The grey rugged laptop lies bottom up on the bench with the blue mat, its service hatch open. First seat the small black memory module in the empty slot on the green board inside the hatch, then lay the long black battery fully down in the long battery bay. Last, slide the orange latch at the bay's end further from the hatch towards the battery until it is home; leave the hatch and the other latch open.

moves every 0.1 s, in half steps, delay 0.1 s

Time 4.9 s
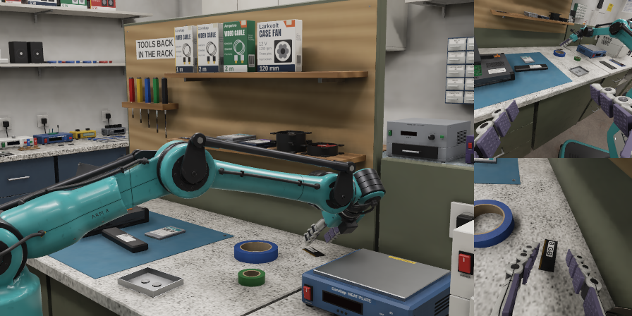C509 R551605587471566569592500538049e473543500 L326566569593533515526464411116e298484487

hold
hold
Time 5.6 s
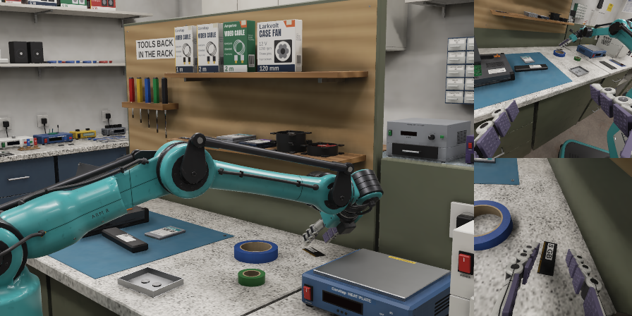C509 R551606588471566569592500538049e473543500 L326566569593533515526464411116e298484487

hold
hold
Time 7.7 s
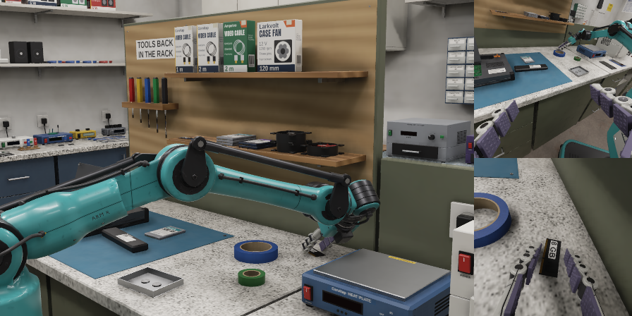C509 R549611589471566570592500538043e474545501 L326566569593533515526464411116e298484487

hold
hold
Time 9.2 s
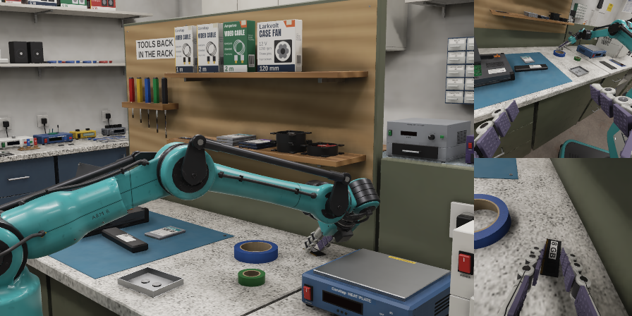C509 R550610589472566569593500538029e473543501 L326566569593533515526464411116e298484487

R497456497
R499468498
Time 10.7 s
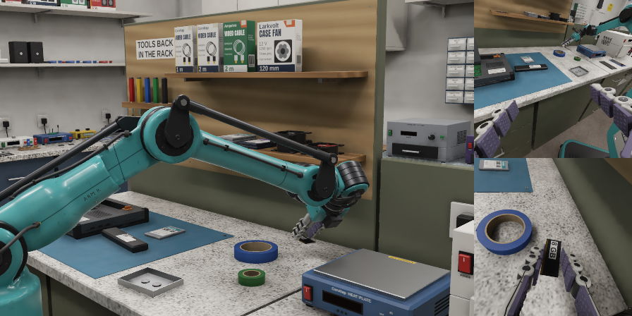C509 R536599585471567568592500538029e462520498 L326566569593533514526464411116e298484487

R378470555498494501500
R378472558498494501500
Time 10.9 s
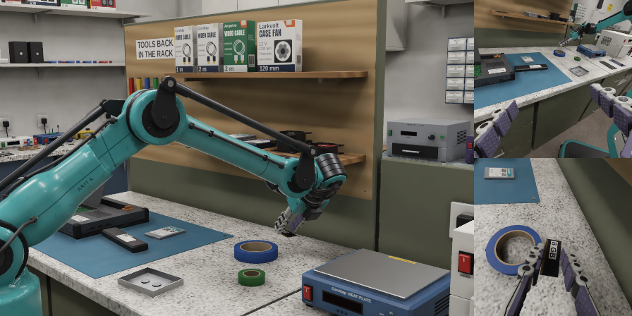C509 R526597590471568567592501539029e457514500 L326566569593533514526464411116e298484487

R377476559499494498500
R377478559499494498500
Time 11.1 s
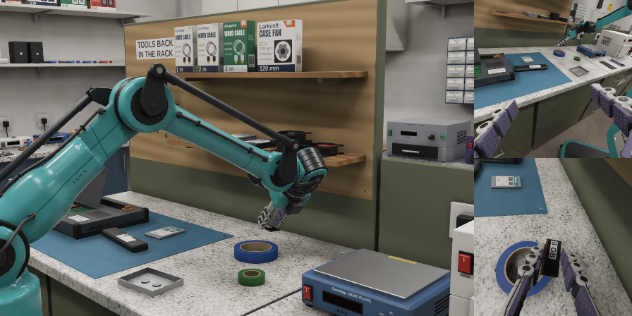C509 R515595595470568566591501541029e451510501 L326566569593533514526464411116e298484487

R375482558500492500500
R377484557498492501500
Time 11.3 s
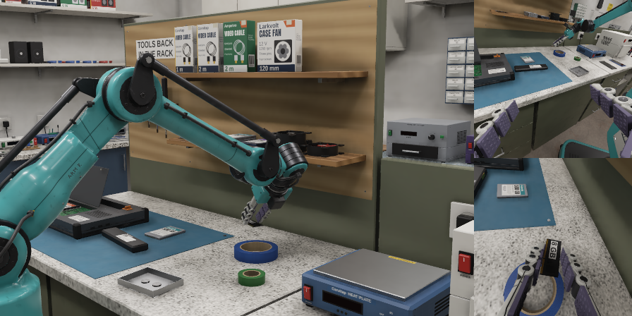C509 R504593601469569566591500542029e446506503 L326566569593533514526464411116e298484487

R378486558500492500500
R377488559500492500500
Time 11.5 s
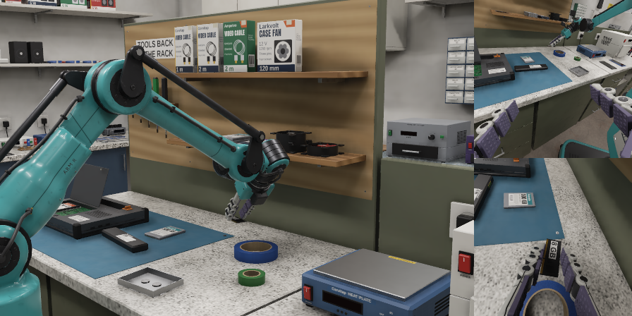C509 R494592606467569565590501545029e441503504 L326566569593533514526464411116e298484487

R377490559500490500500
R375490558500490500500
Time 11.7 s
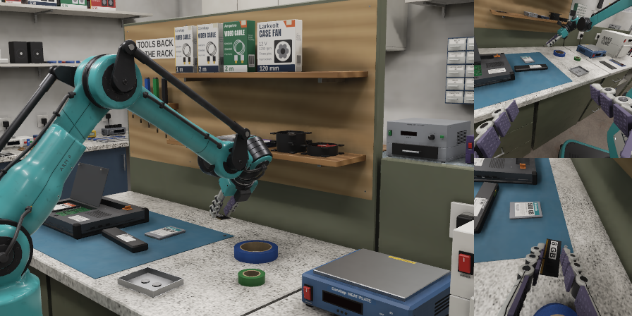C509 R483592611466569564588501547029e437501506 L326566569593533515526464411116e298484487

R377492559500490500500
R375492558500490500500
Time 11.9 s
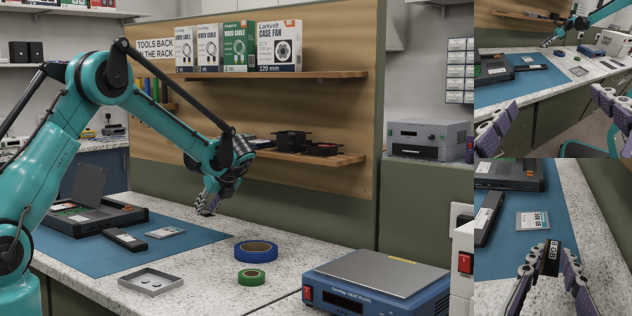C509 R472591617464569562587501549029e432500508 L326566569593533515526464411116e298484487

R375494558500490500500
R375494558502490499500
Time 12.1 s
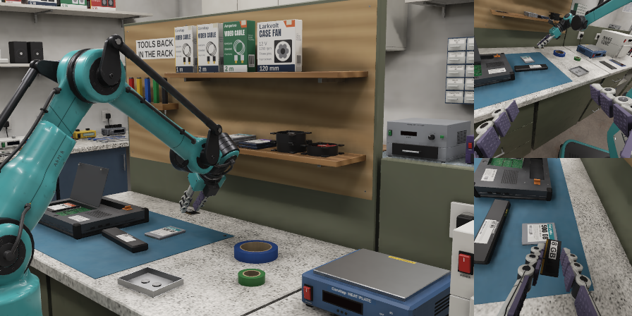C509 R462591622462570561585501552029e429500510 L326566569593533515526464411116e298484487

R377496559503490500500
R377496559503490500500
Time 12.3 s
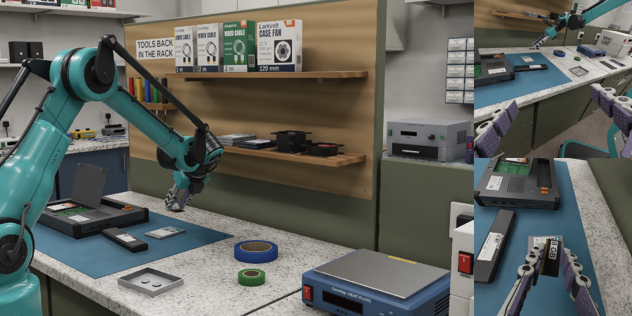C509 R451591628461570560584500555029e425499512 L326566569593533515526464411116e298484487

R377496559501490502500
R377496559501490502500
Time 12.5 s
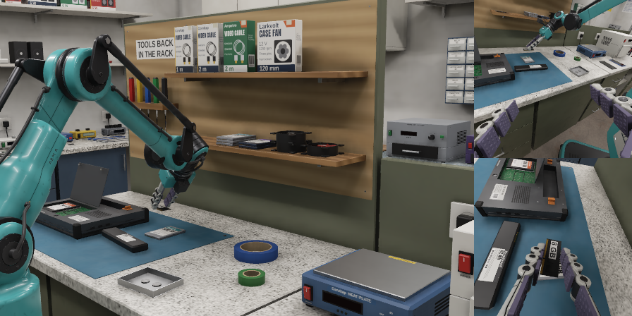C509 R440591633459569559582500557029e421500514 L326566569593533515526464411116e298484487

R377496559501490502500
R378498558503490500500
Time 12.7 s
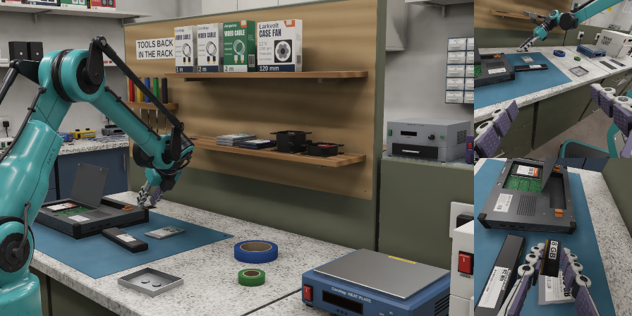C509 R429591639457569558580501560029e418501517 L326566569593533515526464411116e298484487

R378498558503490500500
R378498558504490502500
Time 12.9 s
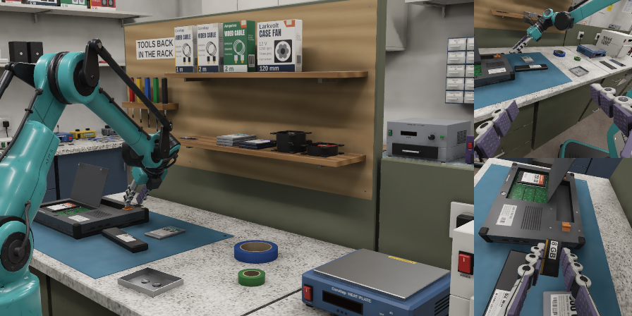C509 R418591644455569557578500562029e415502520 L326566569593533515526464411116e298484487

R377496559503492503500
R377496559503492503500
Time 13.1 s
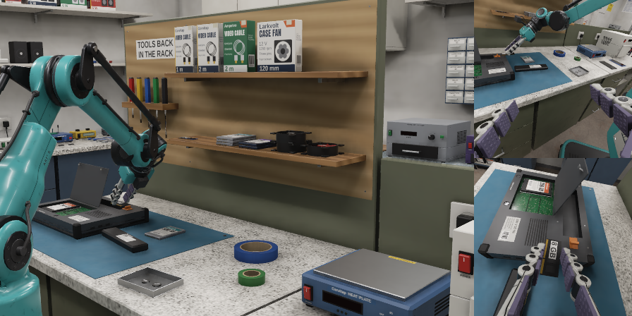C509 R408591649453569556576500564029e411504523 L326566569593533515526464411116e298484487

R377496559504492502500
R378498558504492502500
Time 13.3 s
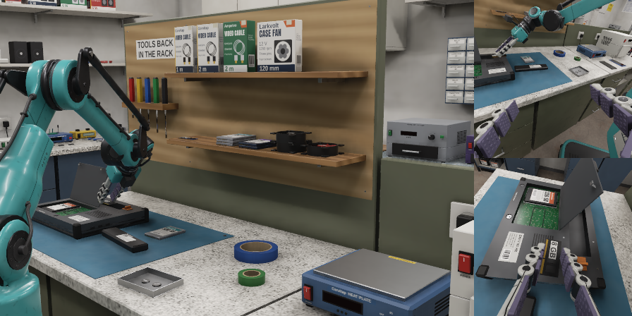C509 R397591655451568555575500566029e408506527 L326566569593533515527464411116e298484487

R383500557504494502500
R397514549503496503500
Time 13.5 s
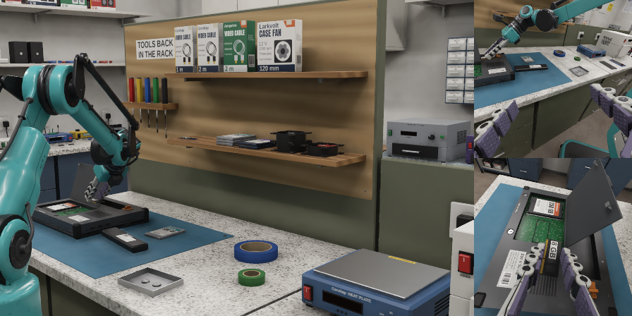C509 R386591660450567554573500568029e404509530 L325566569593533515526464411116e298484487

R415530539503496503500
R449538523
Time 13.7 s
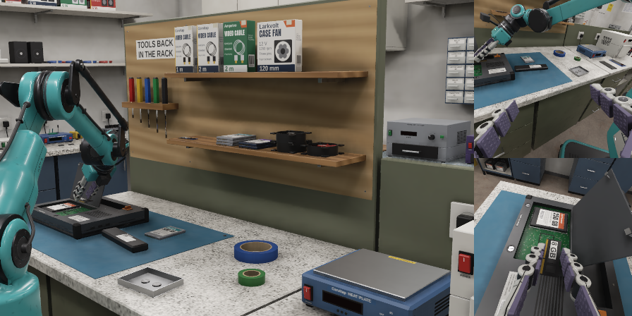C509 R377593665449567554572500569029e401513533 L325566569593533515526464411116e298484487

R477538510
R496524501
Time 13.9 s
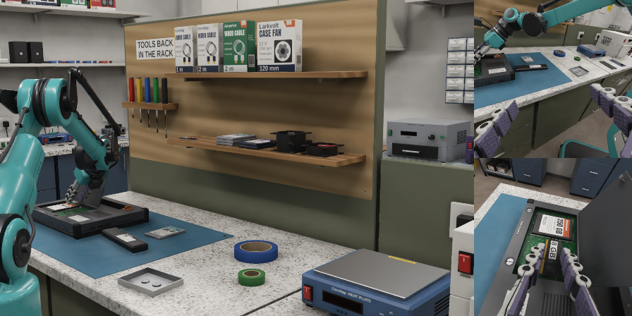C509 R372597667448566554572500570029e400515535 L325566569593533515526464411116e298484487

hold
hold
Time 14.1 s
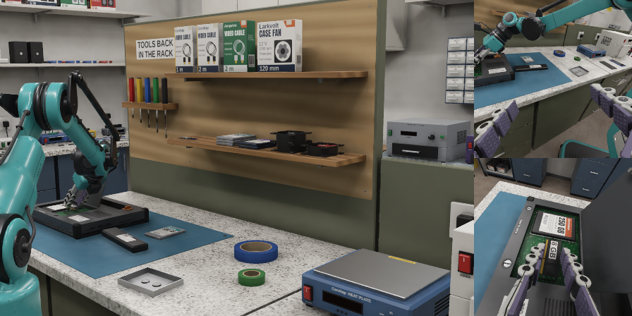C509 R372599667448566554572500570029e400516536 L325566569593533515526464411116e298484487

hold
hold
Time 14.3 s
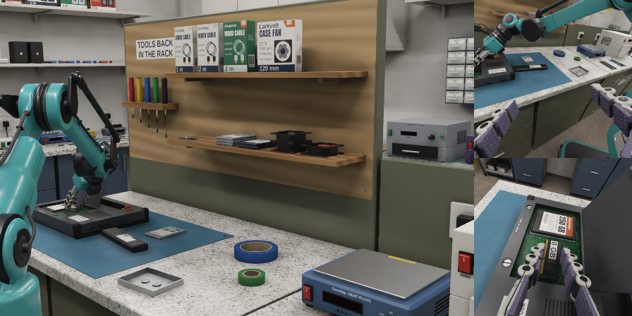C509 R372599667448566554572500570029e400516536 L325566569593532515526464411116e298484487

hold
hold
R504498499
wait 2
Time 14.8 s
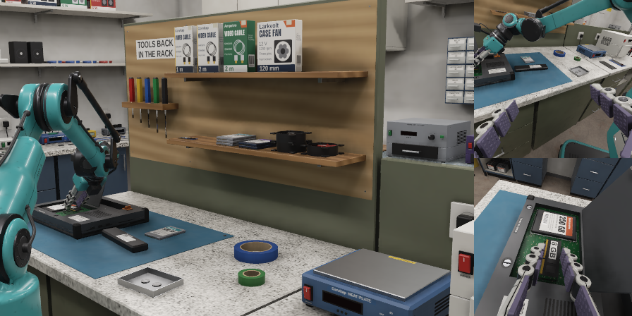C509 R372599667448566554572500570029e400516536 L325566569593532515526464411116e298484487

R503496497
hold
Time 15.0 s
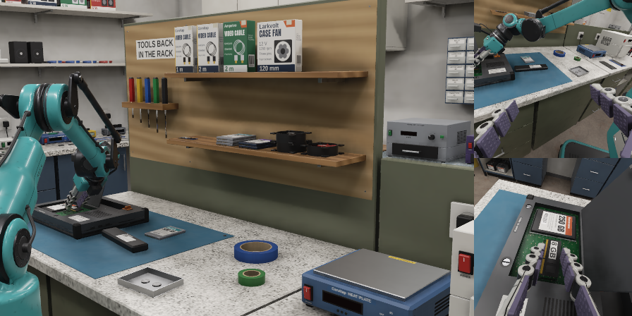C509 R373600667448566554572500570029e400516536 L325566569593532514526464411116e298484487

hold
hold
R499500498
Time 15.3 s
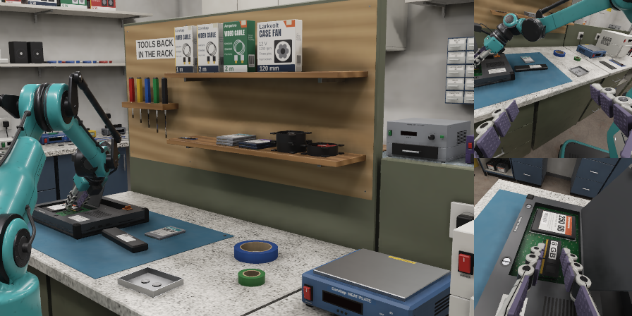C509 R373600667448566554572500570029e401516536 L325566569593532514526464411116e298484487

R497504497
R497506497
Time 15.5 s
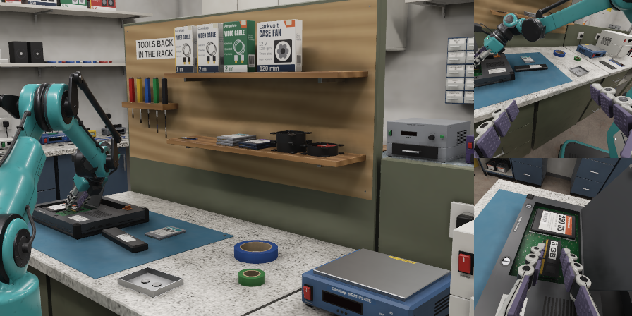C509 R372600667448566554572500570029e400516536 L325566569593532515526464411116e298484487

R499506496
R500506497
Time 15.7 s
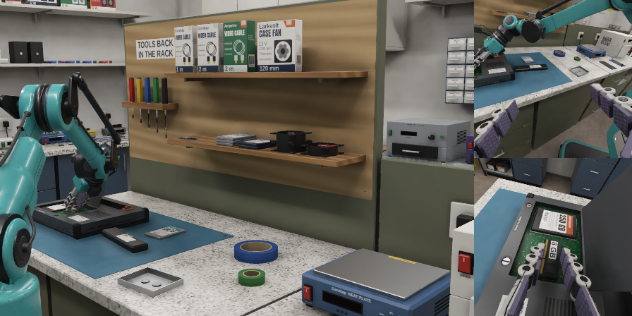C509 R372601667448566554572500570029e400517536 L325566569593532515526464411116e298484487

R500506497
R500508497
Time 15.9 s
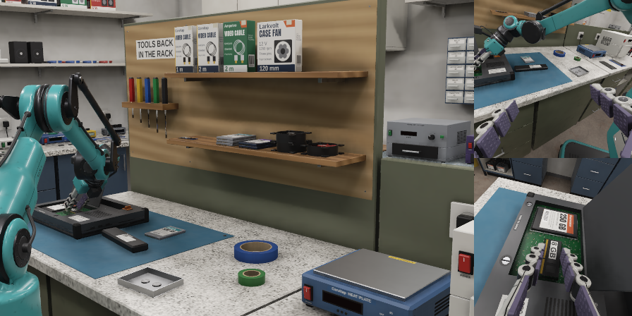C509 R372602667448566554572500570029e400517537 L325566569593532515526464411116e298484487

R500508497
R500508497
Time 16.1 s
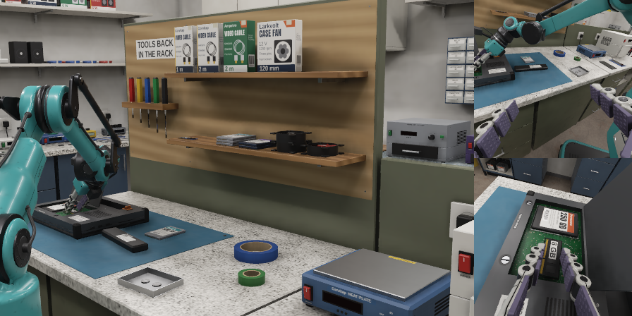C509 R372603667448566554572500570029e400517537 L325566569593532515526464411116e298484487

R500506497
R502496499
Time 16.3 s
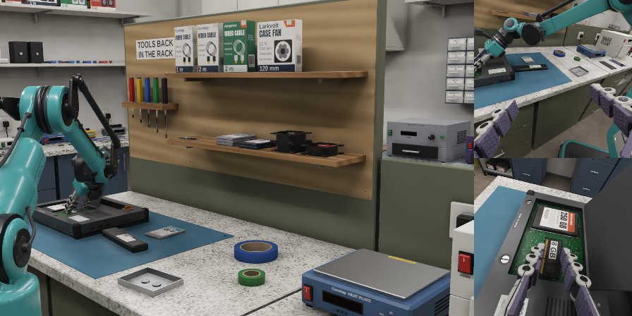C509 R372603667447565555572500569029e400518537 L325566569593532515526464411116e298484487

hold
hold
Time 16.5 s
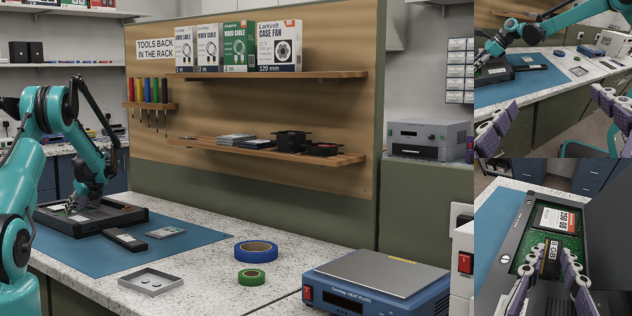C509 R372603667448566554572500570029e400517537 L325566569593532515526464411116e298484487

hold
hold
hold
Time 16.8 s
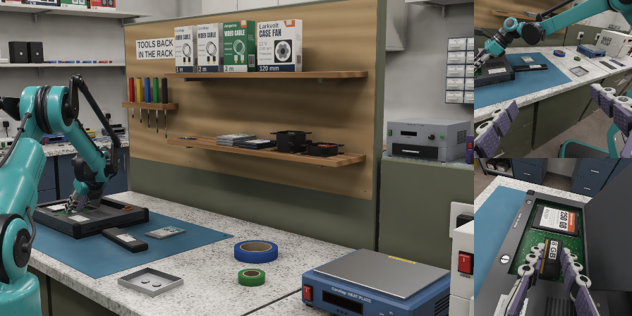C509 R372603667448566554572500570029e400517537 L325566569593532514526464411116e298484487

R499496498500500500510
hold
hold
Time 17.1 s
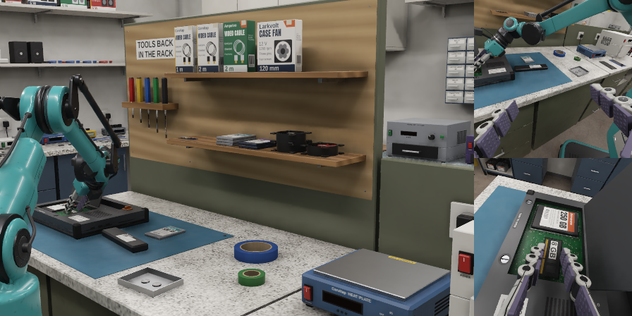C509 R372603667448566554572500570035e400517537 L325566569593532515526464411116e298484487

hold
hold
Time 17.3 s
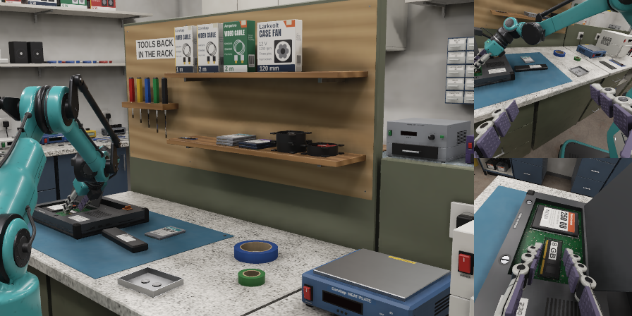C509 R372603667448566554572500570039e400517537 L325566569593532514526464411116e298484487

hold
R502482496
R506466492500500500503
R523446475
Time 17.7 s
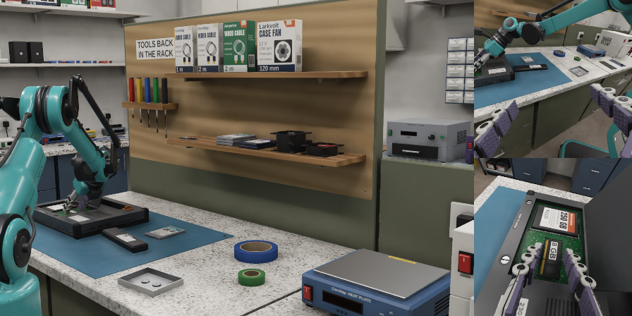C509 R372602667448566554572500570039e400517537 L325566569593532514526464411116e298484487

R542438453500500497507
R565450428499502496500
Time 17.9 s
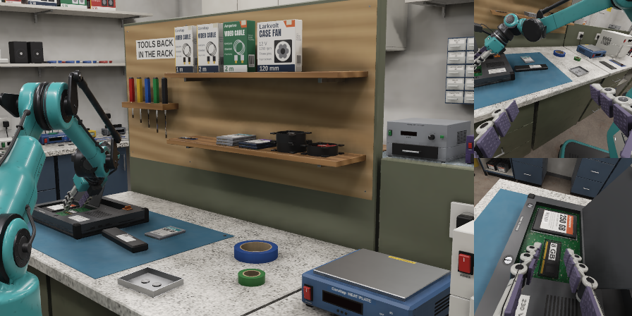C509 R374597665448566554572500570045e401512533 L325566569593532514526464411116e298484487

R580472409496502495504
R589492399
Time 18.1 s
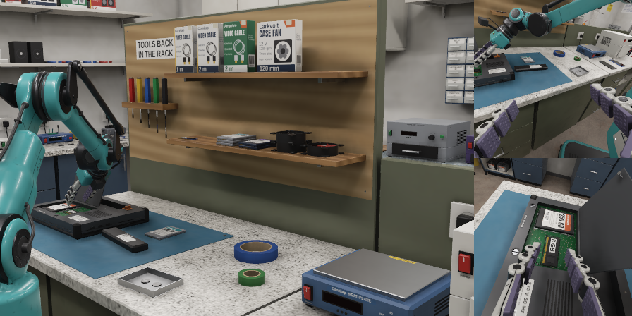C509 R380593658449567554572499569049e403506527 L325566569594532514526464411116e298484487

R592500396496500495504
R593500393496502495500
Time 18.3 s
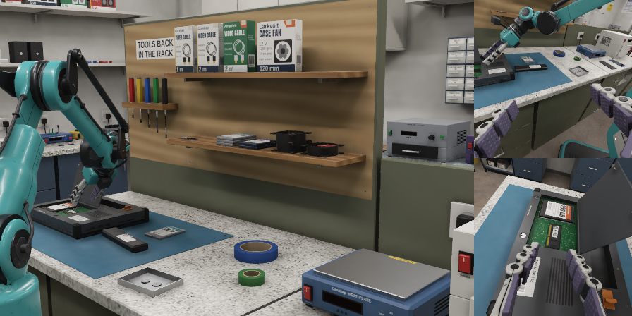C509 R388593649450568553573499569053e406502522 L325566569593532514526464411116e298484487

R593500393496504495504
R594500392495504497500
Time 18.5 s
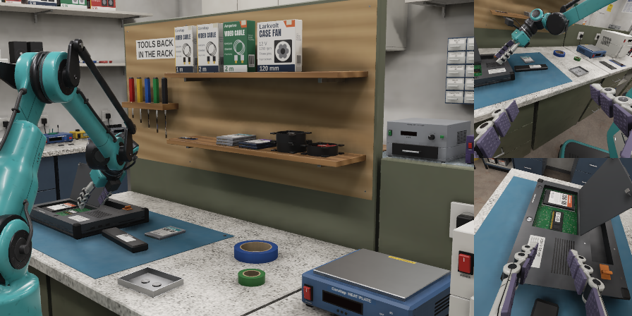C509 R396593640451569553573499568057e408498516 L325566569593532514526464411116e298484487

R595502393495504497504
R594502395495506497500
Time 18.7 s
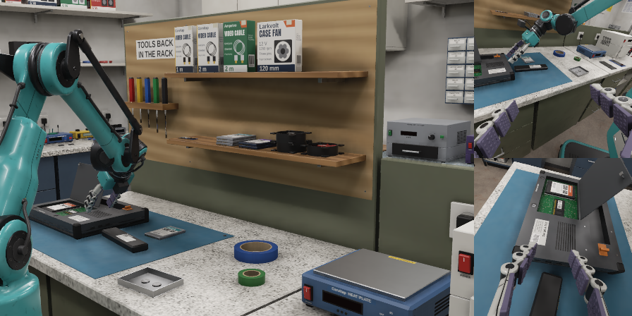C509 R404593631453570553574499567061e410494511 L325566569593532514526464411116e298484487

R593502393495508497504
R593500393495508497500
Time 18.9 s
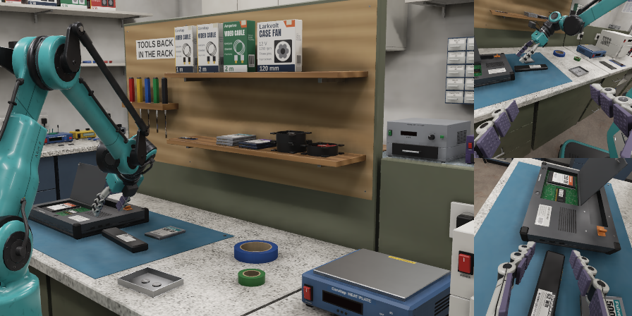C509 R413593622454571553575499566065e412492505 L326566569593532514526464411116e298484487

R592502396496508498503
R583518409496510498500
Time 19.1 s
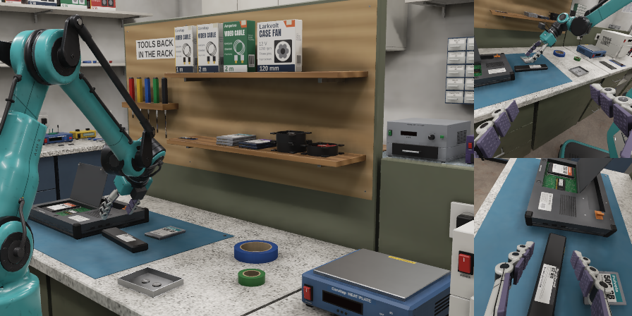C509 R421594612456572554577499564069e414490500 L325566569593532514526464411116e298484487

R567532428496510498500
R537540460
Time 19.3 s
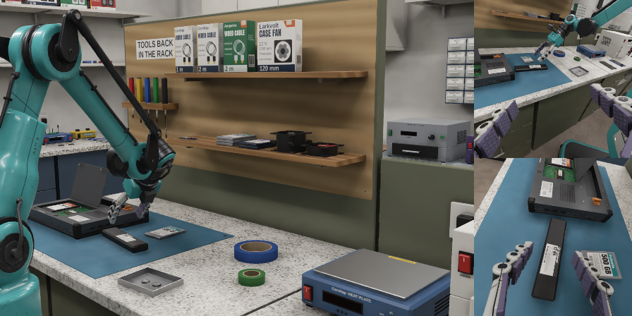C509 R428595605458573554579500561070e415489498 L326566569593532514526464411116e298484487

R512536490
R500524503
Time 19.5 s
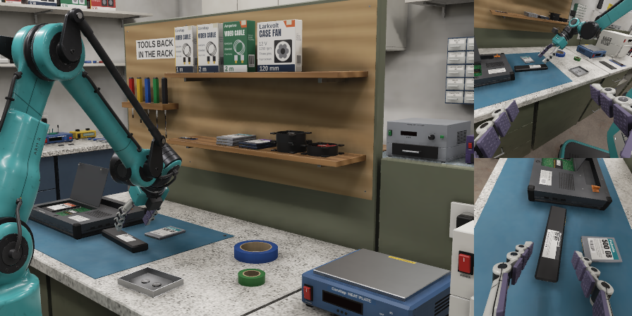C509 R431599601459573555580500560070e417490500 L326566569593533515526464411116e298484487

R497510503
hold
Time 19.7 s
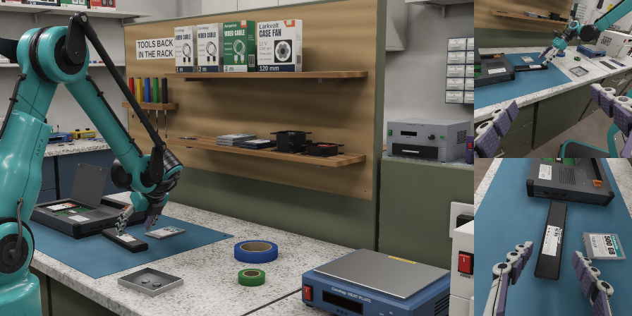C509 R431601602459573554580500560070e417491501 L326566569593533514526464411116e298484487

hold
hold
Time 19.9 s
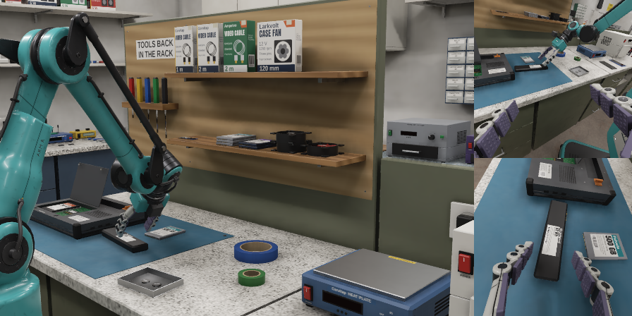C509 R431601602459574554580500560070e417491501 L326566569593533514526464411116e298484487

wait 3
R497498500
hold
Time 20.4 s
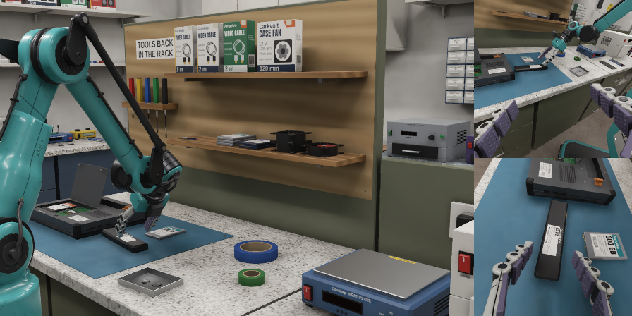C509 R431602602459574554580500560070e417491501 L326566569593533514526464411116e298484487

hold
R499496498
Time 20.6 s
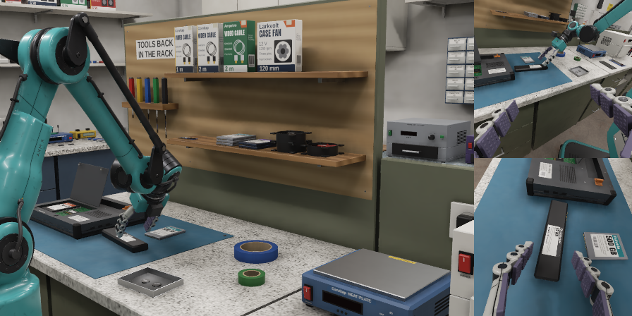C509 R430602602459574554580500560070e417491501 L326566569593533515526464411116e298484487

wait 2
R497510503
R494522505
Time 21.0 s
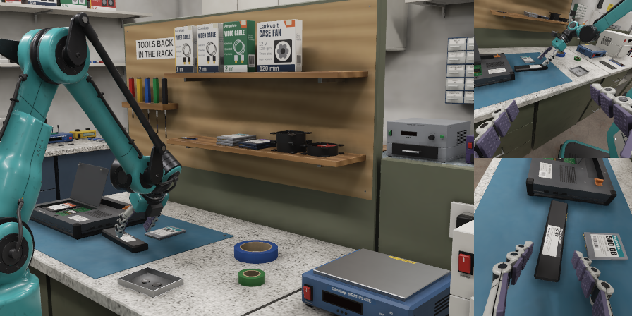C509 R430602602459574554580500560070e417491501 L326566569593533515526464411116e298484487

R494532508
R495532504
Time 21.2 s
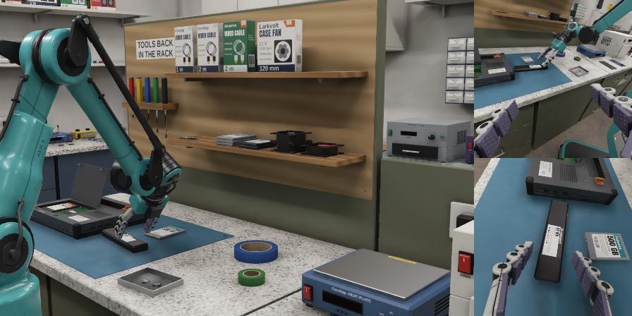C509 R430604603459574554580500560070e418492504 L326566569593533515526464411116e298484487

R497522500
R499510498
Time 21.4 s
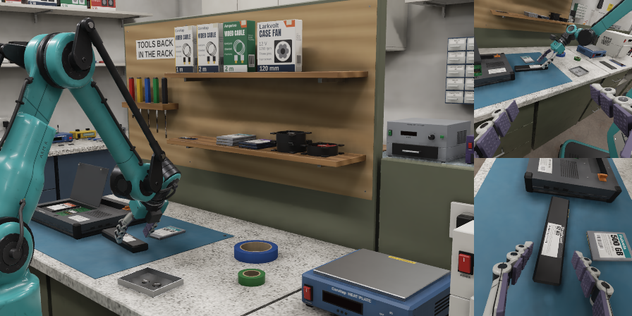C509 R429607604459574554580500560070e419494506 L326566569593533515526464411116e298484487

hold
hold
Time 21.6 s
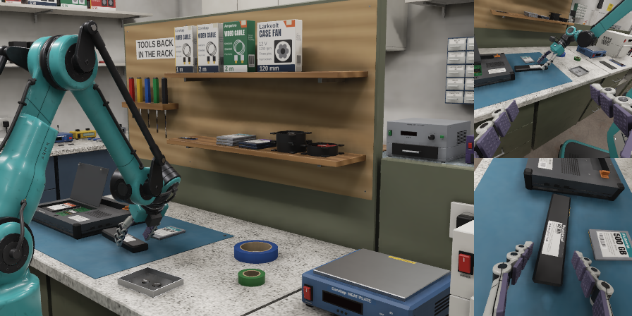C509 R429608604459574554580500560070e420494506 L326566569593533515526464411116e298484487

hold
R499496498502500499460
R499496498502500499460
